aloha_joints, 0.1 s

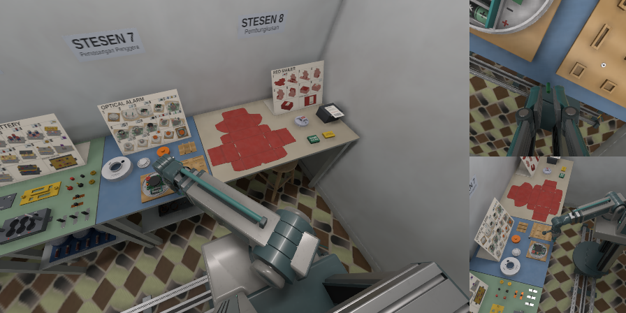R joints -34 83 17 16 0 -83 4, 456 275 50, 0 0 -100, 50 -87 0, 14. Torso joints 630. Base. Camera 24 144 830, 55 -21 -81, -35 -94 0
[-0.594, 1.445, 0.017, 0.016, 0.001, -1.443, 0.074, 0.15, 0.630, 0.000, 0.000, 0.000]

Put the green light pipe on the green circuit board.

[-0.593, 1.411, 0.019, 0.017, 0.001, -1.408, 0.073, 0.15, 0.630, 0.000, 0.000, 0.000]
